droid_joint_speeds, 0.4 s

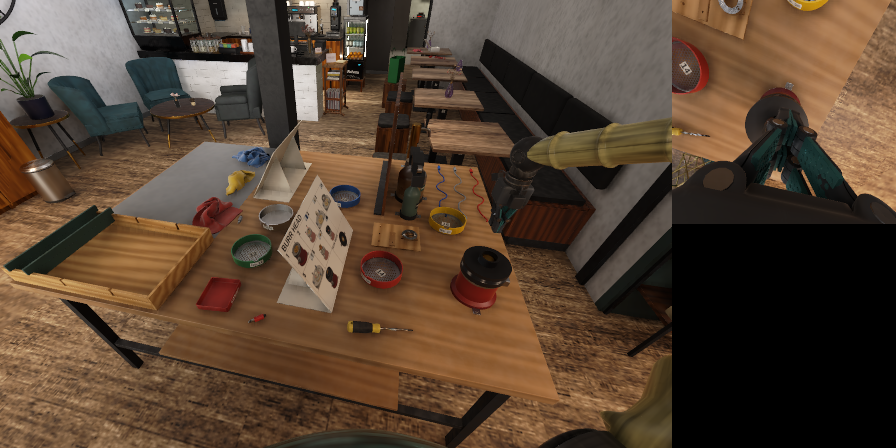R joints 158 61 -5 97 -63 -59 -152, 627 -675 269, 1 0 -100, -39 -92 -1, 0. Torso joints 760. Base. Head -16 40. Camera 131 -27 818, 74 -21 -64, -27 -96 0

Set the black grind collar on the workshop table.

[0.06, -0.04, -0.13, 0.09, 0.02, 0.10, 0.37, 0.64, 0.000, 0.000, 0.000, 0.000, 0.00, 0.00]
